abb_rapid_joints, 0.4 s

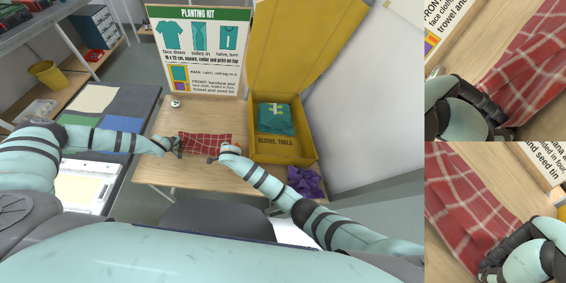R joints 24 10 -51 91 18 -87 82, 417 -6 793, -1 0 -100, 100 6 -1, 0, tips 13 32 105, 18 42 105, 4 44 105. L joints 52 57 -93 104 25 -56 110, 429 225 793, 0 0 -100, -100 9 0, 5, tips 13 -30 105, 18 -47 106, 4 -48 105. Torso joints 327. Base. Head 7 55. Camera 87 9 1442, 52 7 -85, 12 -99 -1
T_ROB_R: MoveAbsJ [24.0,10.1,-50.6,90.7,18.2,-87.4,82.1], vmax, fine, tool0;
T_ROB_R: g_MoveTo 0.0;
T_ROB_R: Set_thumb [13.1,32.2,104.9];
T_ROB_R: Set_index [17.6,42.1,105.5];
T_ROB_R: Set_middle [3.6,43.7,105.1];
T_ROB_L: MoveAbsJ [52.3,57.4,-93.2,104.3,25.4,-56.0,109.8], vmax, fine, tool0;
T_ROB_L: g_MoveTo 5.3;
T_ROB_L: Set_thumb [13.0,-29.6,105.0];
T_ROB_L: Set_index [17.7,-46.9,105.9];
T_ROB_L: Set_middle [3.7,-48.0,105.3];
Set_torso [327.1];
Set_base [0.0,0.0,0.0];
Set_head [6.7,55.4];

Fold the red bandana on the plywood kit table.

T_ROB_R: MoveAbsJ [24.6,9.9,-50.5,89.3,18.3,-86.7,81.9], vmax, fine, tool0;
T_ROB_R: Set_thumb [12.7,40.3,104.7];
T_ROB_R: Set_index [17.6,38.3,104.6];
T_ROB_R: Set_middle [3.6,39.8,105.4];
T_ROB_L: MoveAbsJ [52.6,56.8,-93.3,103.0,26.0,-55.2,109.1], vmax, fine, tool0;
T_ROB_L: g_MoveTo 0.0;
T_ROB_L: Set_thumb [13.0,-33.3,104.8];
T_ROB_L: Set_index [17.7,-43.8,105.2];
T_ROB_L: Set_middle [3.7,-39.6,105.5];
Set_base [0.0,0.1,0.0];
